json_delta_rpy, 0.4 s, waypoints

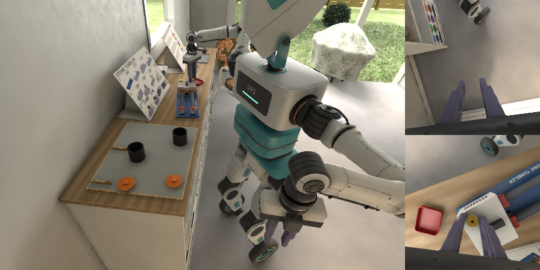R 108 -642 96, 0 0 -100, 87 50 0, 31. L 340 430 178, 0 0 -100, -82 58 0, 32. Base. Camera 640 590 750, -34 -69 -64, -90 43 2

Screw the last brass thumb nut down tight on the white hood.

{"right": {"position": {"x": 0.0, "y": 0.2, "z": -0.1}, "rotation": {"roll": 0.0, "pitch": 0.5, "yaw": 5.9}, "grip": 0.00}, "left": {"position": {"x": 0.2, "y": -0.3, "z": 0.2}}}
